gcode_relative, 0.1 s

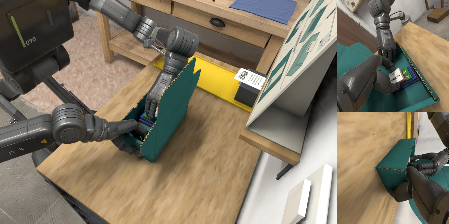R 578 -121 28, 68 -2 -73, -4 100 -6, 4, tips 12 40 122, 20 59 125, 4 59 124, -12 58 122, -28 60 109. L 563 7 69, 6 -4 -100, -1 100 -4, 36, tips 15 -19 125, 24 -70 126, 6 -70 125, -10 -43 56, -22 -41 51. Base. Camera 788 -374 611, -28 57 -77, 86 51 7

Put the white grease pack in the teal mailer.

T1 G91 G1 X0.0 Y0.0 Z0.0 A0.0 B0.0 C0.0 S0.5
T2 G91 G1 X0.0 Y0.0 Z0.0 A0.0 B0.0 C0.0 S37.7
